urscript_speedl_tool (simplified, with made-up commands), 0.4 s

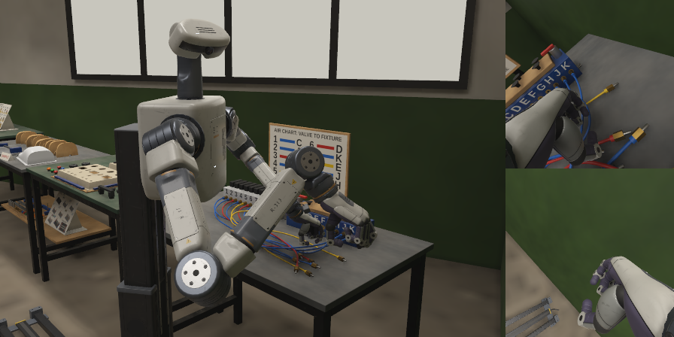R 216 412 979, 0 100 0, 98 0 -20, 16, tips 17 25 106, 17 69 108, 6 44 74, -10 41 66, -22 40 60. L 221 673 1639, 5 99 -9, -85 0 -53, 16, tips 17 -25 106, 17 -69 108, 7 -44 74, -10 -40 66, -21 -39 60. Base. Camera 728, 0 22 97, 100 0 0

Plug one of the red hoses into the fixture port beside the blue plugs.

right: speedl(in_tool([0.000, 0.000, 0.000, 0.00, 0.00, 0.00]), a=5)
right: rq_move(212)
right: set_thumb([0.000, 0.000, 0.000])
right: set_index([0.000, 0.000, 0.000])
right: set_middle([0.000, 0.000, 0.000])
right: set_ring([0.000, 0.000, 0.000])
right: set_little([0.000, 0.000, 0.000])
left: speedl(in_tool([0.038, 0.042, 0.070, -0.34, -0.04, 0.48]), a=5)
left: rq_move(211)
left: set_thumb([0.000, 0.000, 0.000])
left: set_index([0.000, 0.000, 0.000])
left: set_middle([0.000, 0.000, 0.000])
left: set_ring([0.000, 0.000, 0.000])
left: set_little([0.000, 0.000, 0.000])
set_base([0.000, 0.000, 0.000])
